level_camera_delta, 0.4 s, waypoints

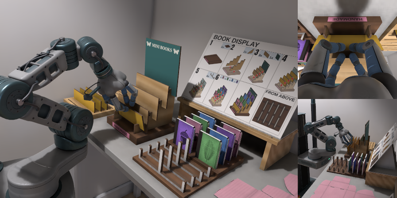R -57 373 888, 45 82 36, 1 -41 91, 22, tips 0 -20 157, 19 0 156, 0 20 157, -21 0 156. Base. Camera 492, 3 36 93, 100 -8 0

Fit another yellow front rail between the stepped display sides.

R502500502500500500489t500505501i496500501m500496501r506500501 B500500500
